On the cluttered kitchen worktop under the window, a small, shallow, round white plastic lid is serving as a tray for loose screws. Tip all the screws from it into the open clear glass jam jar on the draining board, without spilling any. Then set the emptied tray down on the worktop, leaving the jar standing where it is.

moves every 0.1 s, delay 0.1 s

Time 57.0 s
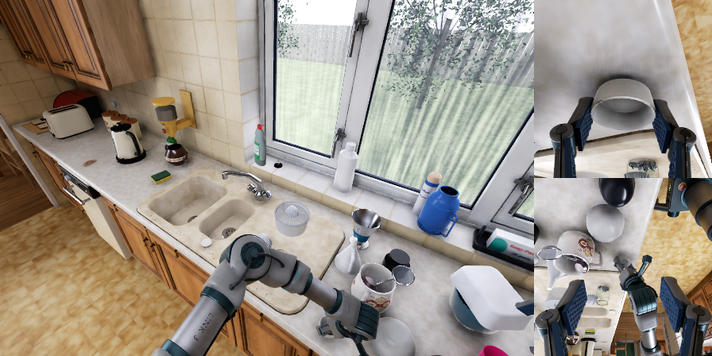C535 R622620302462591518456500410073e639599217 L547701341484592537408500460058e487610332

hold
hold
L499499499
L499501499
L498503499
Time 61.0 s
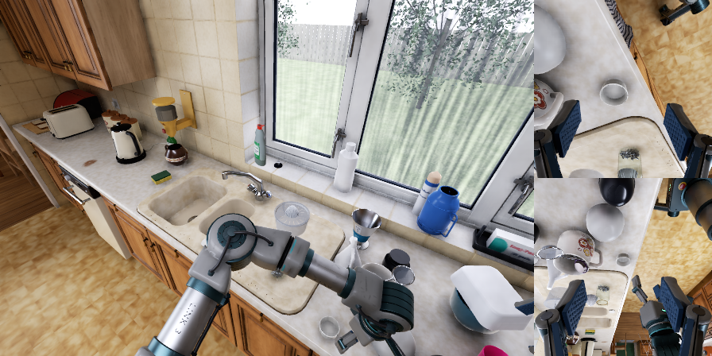C535 R622620302462591518456500410073e639599217 L554665317492598516409500459082e482594331

hold
hold
hold
hold
hold
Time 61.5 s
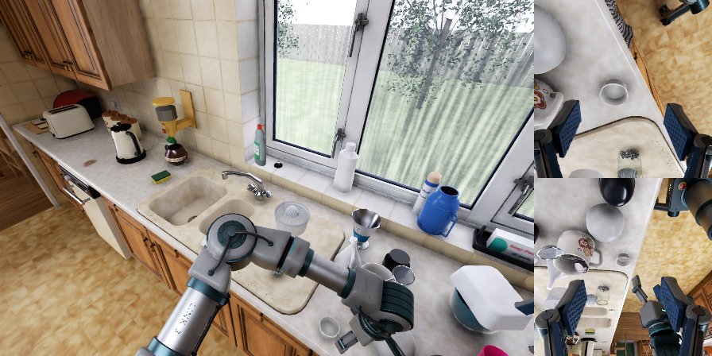C535 R622620302462591518456500410073e639599217 L554665317492598516409500459082e482594331

hold
hold
hold
hold
hold
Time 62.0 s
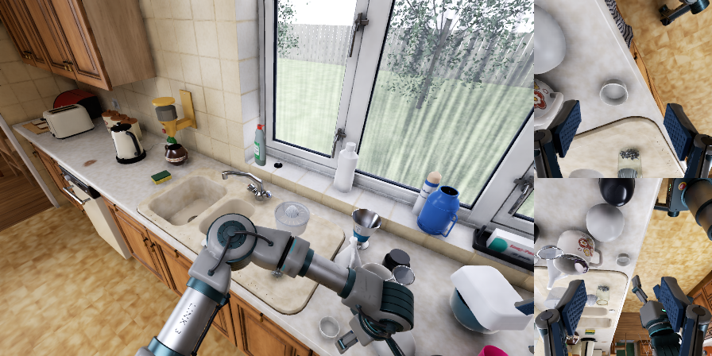C535 R622620302462591518456500410073e639599217 L554665317492598516409500459082e482594331

hold
hold
hold
hold
hold
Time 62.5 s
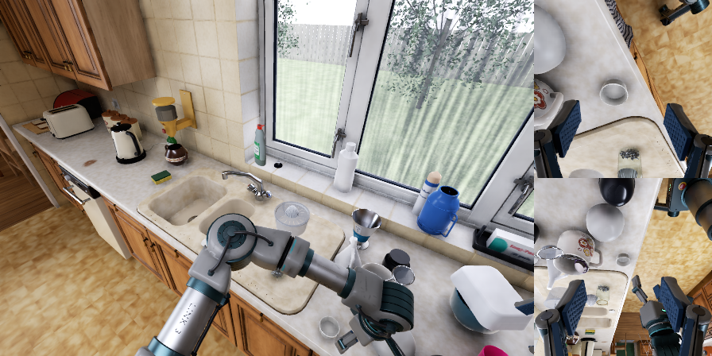C535 R622620302462591518456500410073e639599217 L554665317492598516409500459082e482594331

done
